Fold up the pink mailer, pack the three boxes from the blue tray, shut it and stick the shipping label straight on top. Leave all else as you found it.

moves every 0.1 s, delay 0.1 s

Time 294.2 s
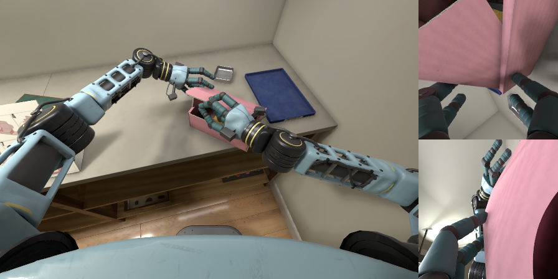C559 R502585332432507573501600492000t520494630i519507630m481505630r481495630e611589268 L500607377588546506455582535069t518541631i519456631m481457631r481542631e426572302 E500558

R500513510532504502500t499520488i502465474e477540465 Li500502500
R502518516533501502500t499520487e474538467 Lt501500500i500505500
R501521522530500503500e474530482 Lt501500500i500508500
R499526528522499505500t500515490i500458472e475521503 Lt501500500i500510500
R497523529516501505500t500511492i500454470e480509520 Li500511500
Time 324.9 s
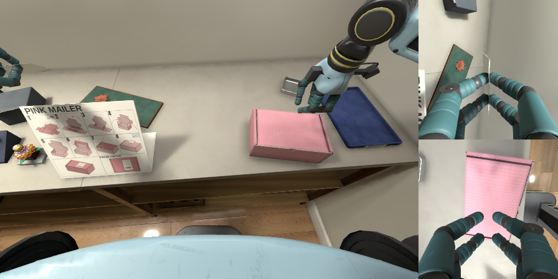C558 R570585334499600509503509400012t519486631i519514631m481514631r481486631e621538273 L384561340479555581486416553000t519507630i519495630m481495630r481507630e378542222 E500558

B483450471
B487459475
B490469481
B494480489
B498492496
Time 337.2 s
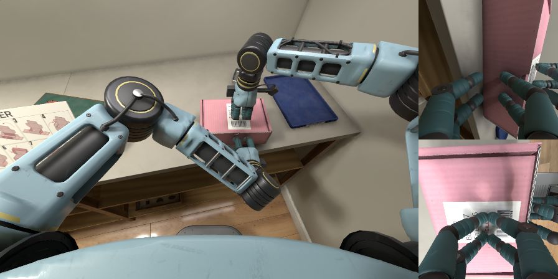C559 R528611346498600503501503400000t519493630i519506630m481506628r481494632e591543302 L530626323498558582498418558025t519525634i519485631m481485631r481524634e469558303 E500558

Lt500498500r500492498
R500500492 L499499501t500492498
R501503476498499498500 L499497506t500491498r500497499
R502505467497498498500 L498496508501500500500t500493498
R501504475 L498497505
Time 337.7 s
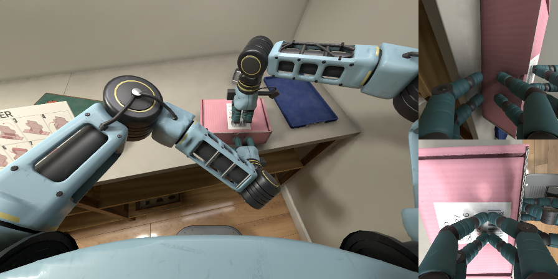C559 R529611340500600501502501400000t519493630i519506630m481507629r481494632e593543300 L530625325498558582498418558015t519516631i519485631m481485631r481516631e468557303 E500558

R501503487r500505498
hold
hold
L499500501
R501497500t500501500i500499499m500500499r500503498 L499498498t500512501i500490500m500490500r500511501
R505484501500499499500t500489502i500511501m500511501r500490501 L500493492500499500500t500514500r500514500
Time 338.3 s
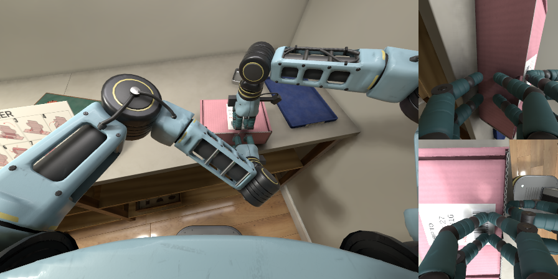C558 R529611337500600500503500400000t519493630i519506630m481507629r481494632e595543300 L529625326498557582498418557018t519516631i519483631m481483631r481516631e468557304 E500558

R509471502t500475502i500527502m500525502r500474502 L498487487499499500500t500515500
R513466500t500471501i500532501m500529501r500468501e509483492 L491482485497498500500m500496500r500504500
R515470496500501500500t500478499i500523500r500476499e511487491 L480477488494498499500t500499500
R518478492499503500500t500490499i500512499e514490489 L466472494490497498500t500496500
R520484490499506499500i500504499 L454468499486496498500t500496500r500499500
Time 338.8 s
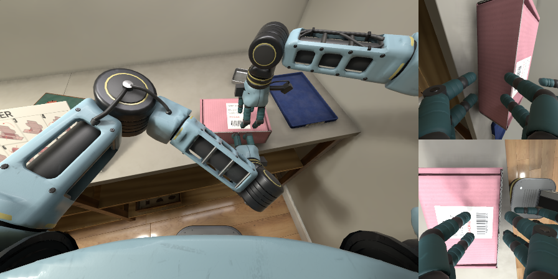C559 R534600337500600501503501400058t519463631i519536632m481535631r481465633e600538296 L525618321497561579496421561038t519529631i519475631m481475631r481527631e461552306 E500558

R522487488500507499500m500501500r500499499 L447467502484496498500t500498500
R523488487500507499500t500501500 L445469502483496498500
R524488486500507500500i500499500 L444471501483496498500
R524487485499507500500 L443473501482496498500
R524487485499508500500 L442475502482496498500
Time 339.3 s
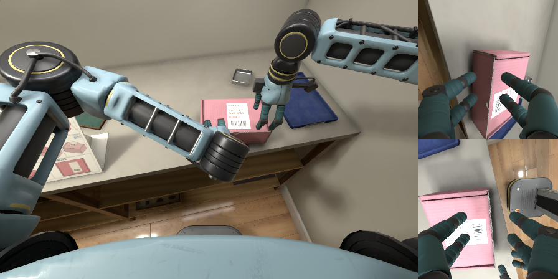C559 R545594332500600500492500400060t519462631i519538631m481538630r481463632e610537288 L502604321496579561490439579035t519526631i519475631m481475631r481526631e429544307 E500558

R525487485499508499500t500501500i500499500 L440478502482495497500e428490472
R525486485500508499500 L439480502481495497500
R525487486500507499500 L439481502481496498500
R522488487500506500500 L440481502481496498500
R518491489499505500500 L440482502481496498500
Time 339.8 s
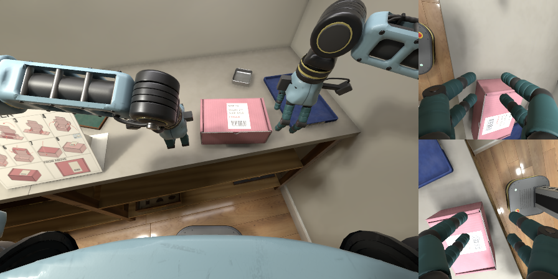C559 R557588326500600500480500402059t519463631i519537631m481538630r481463632e618537278 L476595322497593536483464592035t519526631i519475631m481475631r481526631e399541291 E500558

R512494492499504499500 L440483502481495497500
R508496495499503499500 L439483502481496497500
R506496496 L439483502481496498500
R505496497500501500500 L447485502483496498500
R504498497 L467490501
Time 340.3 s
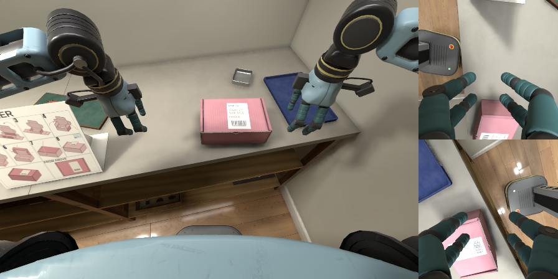C559 R562586323500600500475500403058t519463631i519537631m481538630r481463632e621538274 L449587322500600507476493597035t519526631i519475631m481475631r481526631e386543275 E500558

R502499498 L486496500495499500500
L497499499
hold
hold
hold
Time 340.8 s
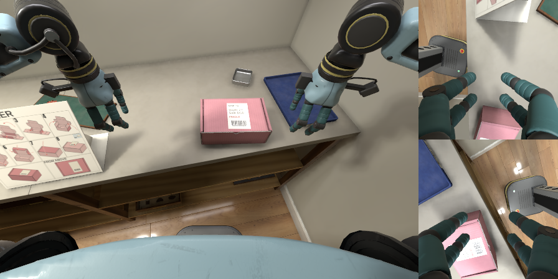C559 R563585323500600500475500403058t519463631i519537631m481538630r481463632e621538274 L443586323500600500474500597035t519526631i519475631m481475631r481526631e385543274 E500558

hold
hold
hold
hold
hold
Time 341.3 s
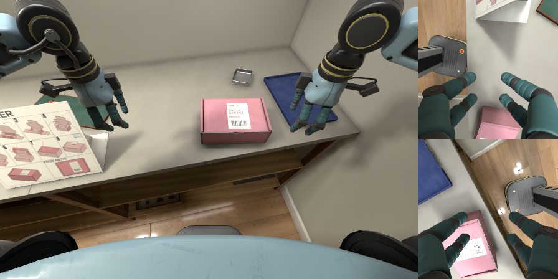C559 R563585323500600500475500403058t519463631i519537631m481538630r481463632e621538274 L443586323500600500474500597035t519526631i519475631m481475631r481526631e385543274 E500558

hold
hold
hold
hold
hold
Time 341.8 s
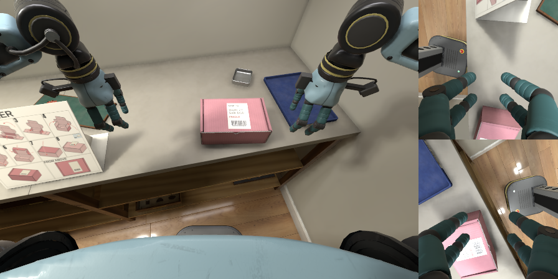C559 R563585323500600500475500403058t519463631i519537631m481538630r481463632e621538274 L443586323500600500474500597035t519526631i519475631m481475631r481526631e385543274 E500558

done
